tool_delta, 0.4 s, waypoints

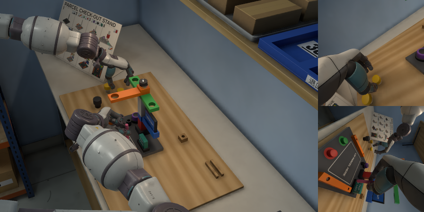R -97 919 936, 74 65 18, -23 -2 97, 0, tips 22 44 153, 24 71 155, 9 56 79. L -151 972 1291, 4 100 1, -90 4 -44, 49, tips 22 -23 153, 30 -93 155, 6 -93 154. Base. Camera 1057, 2 65 76, 100 -3 0

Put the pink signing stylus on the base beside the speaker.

R514593507522499519500t502507498i501493498m500500500 L500500499500500500499t500500500i500500500m500500500 B500500500
